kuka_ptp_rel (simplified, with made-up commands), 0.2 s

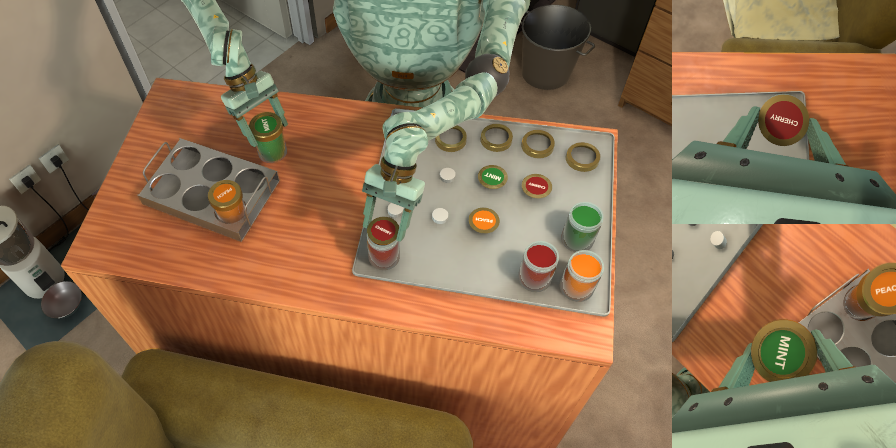R joints 142 51 -126 101 -80 68 -33, 564 -233 139, 26 34 -90, 80 -61 0, 74. L joints 98 2 -57 41 81 -95 -133, 756 71 113, 47 -13 -88, -26 -97 0, 66. Torso joints 236. Base. Camera 1493 250 1297, -51 -20 -84, -23 97 -9

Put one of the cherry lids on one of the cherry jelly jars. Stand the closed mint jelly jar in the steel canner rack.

R: PTP_REL {A1 -1.76, A2 1.95, A3 0.11, A4 -7.05, A5 -2.35, A6 2.45, A7 -0.49}
R: GRIP(63.4)
L: PTP_REL {A1 -0.12, A2 -0.31, A3 -0.10, A4 -0.87, A5 -0.36, A6 0.84, A7 -0.72}
L: GRIP(58.6)
